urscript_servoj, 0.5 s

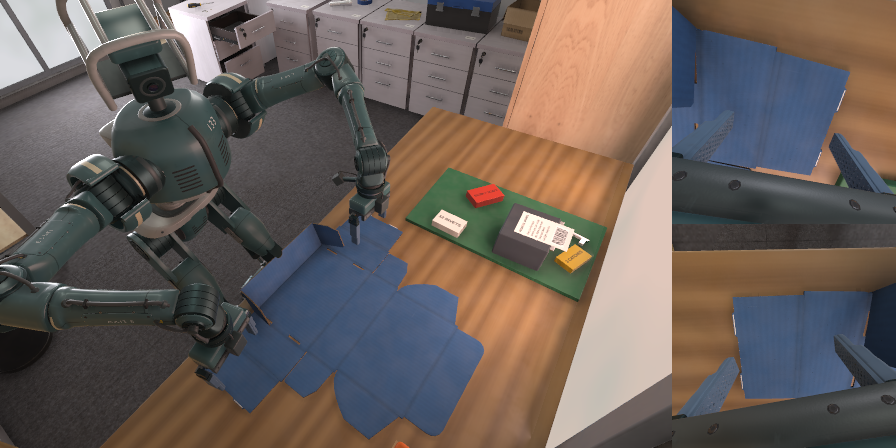R joints 119 58 -123 99 106 -79 27, 467 -319 859, 1 5 -100, -13 99 5, 110. L joints 114 23 -123 81 118 -71 39, 533 129 850, 1 -4 -100, 13 99 -4, 110. Torso joints 257. Base. Camera 840 -462 1587, -39 55 -74, 85 52 -6
servoj([2.0805, 1.0172, -2.1383, 1.7195, 1.8513, -1.3779, 0.4753]) # right
rq_move(0) # right
servoj([1.9885, 0.4034, -2.1499, 1.4088, 2.0546, -1.2305, 0.6821]) # left
rq_move(0) # left
set_torso([0.257])
set_base([0.000, 0.000, 0.0000])

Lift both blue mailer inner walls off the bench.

servoj([2.0520, 1.0153, -2.1340, 1.6681, 1.8532, -1.3628, 0.6778]) # right
servoj([1.9878, 0.4368, -2.1435, 1.4102, 2.0592, -1.2316, 0.6541]) # left
set_base([0.000, 0.000, -0.0003])
